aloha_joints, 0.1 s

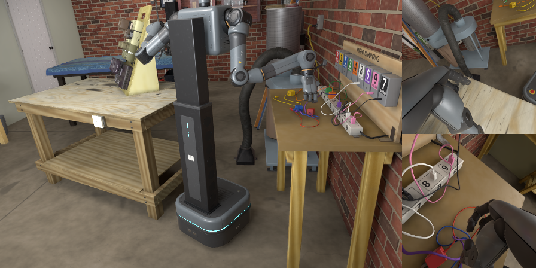R joints -23 6 40 119 8 -105 106, 198 -563 967, 39 19 -90, -74 -52 -43, 5, tips 18 31 106, 25 61 107, 6 44 74, -13 41 66. L joints -44 31 63 132 87 -102 -34, 181 521 1142, -21 -4 -98, -92 34 18, 71, tips 17 13 122, 29 -104 124, 6 -44 75, -13 -40 67. Torso joints 837. Base. Camera -1244 -1138 1438, 66 64 -39, 67 -74 -8
[-0.762, 0.542, 1.106, 2.304, 1.521, -1.772, -0.589, 0.73, 0.017, 0.013, 0.122, 0.029, -0.104, 0.124, 0.006, -0.044, 0.075, -0.013, -0.040, 0.067, -0.393, 0.111, 0.706, 2.069, 0.136, -1.837, 1.845, 0.05, 0.018, 0.031, 0.106, 0.025, 0.061, 0.107, 0.006, 0.044, 0.074, -0.013, 0.041, 0.066, 0.837, 0.000, 0.000, 0.000]

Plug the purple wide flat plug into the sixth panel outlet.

[-0.762, 0.542, 1.105, 2.303, 1.520, -1.771, -0.590, 0.73, 0.017, 0.013, 0.122, 0.029, -0.106, 0.124, 0.006, -0.043, 0.075, -0.013, -0.040, 0.067, -0.440, 0.150, 0.684, 2.007, 0.212, -1.776, 1.899, 0.10, 0.017, 0.028, 0.108, 0.025, 0.065, 0.109, 0.006, 0.044, 0.075, -0.013, 0.040, 0.066, 0.838, 0.000, 0.000, 0.000]
